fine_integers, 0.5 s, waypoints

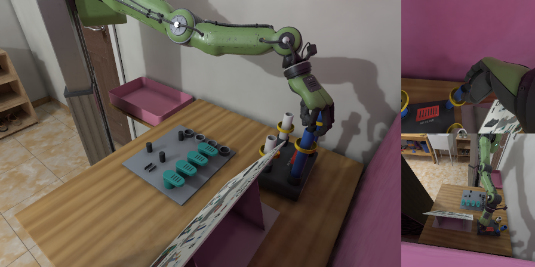R 528 -734 274, 11 -5 -99, 13 -99 6, 32, tips 14 23 124, 24 69 125, 6 70 125, -10 41 60. Base. Camera 85 -1156 662, 24 75 -61, 95 -30 0
52790,-73398,27391,30766,2002,1657,3156,1429,2323,12442,2377,6927,12514,633,7031,12548,-980,4082,6031,0,0,0

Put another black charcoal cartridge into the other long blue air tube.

52691,-73304,29691,30772,1930,1577,3276,1530,2272,12444,2376,7010,12513,635,7113,12547,-981,4046,6565,4,0,-4
